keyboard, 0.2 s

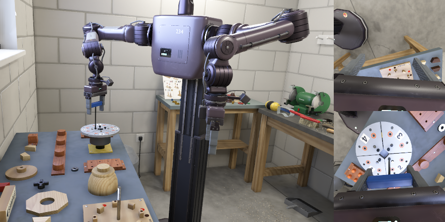R -315 352 1320, 0 100 0, -45 0 -89, 79. L 154 299 823, 0 100 -1, -6 -1 -100, 110. Base. Camera 552, 2 25 97, 100 -7 0

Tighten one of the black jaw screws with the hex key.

R> f2 x10
